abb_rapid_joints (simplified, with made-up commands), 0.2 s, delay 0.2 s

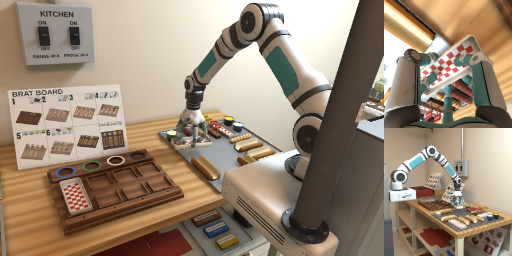R joints 0 46 92 0 42 14, 642 -3 79, 0 0 -100, 97 -24 0, 67, tips 0 -44 147, 31 -10 144, 24 32 146, -24 33 146, -31 -10 144. Torso joints 762. Base. Camera -286 631 688, 74 -51 -44, -53 -84 9
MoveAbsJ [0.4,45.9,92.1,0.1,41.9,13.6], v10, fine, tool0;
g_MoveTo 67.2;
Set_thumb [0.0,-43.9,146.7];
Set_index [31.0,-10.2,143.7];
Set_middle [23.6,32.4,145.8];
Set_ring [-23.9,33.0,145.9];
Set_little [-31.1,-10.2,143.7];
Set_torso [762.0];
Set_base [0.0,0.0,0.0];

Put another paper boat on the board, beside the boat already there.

MoveAbsJ [-8.5,44.3,95.2,0.4,40.8,38.8], v300, fine, tool0;
g_MoveTo 52.7;
Set_thumb [0.0,-34.8,144.6];
Set_index [30.8,-10.1,143.7];
Set_middle [22.4,26.6,144.7];
Set_ring [-22.9,25.0,144.9];
Set_little [-30.8,-10.1,143.7];
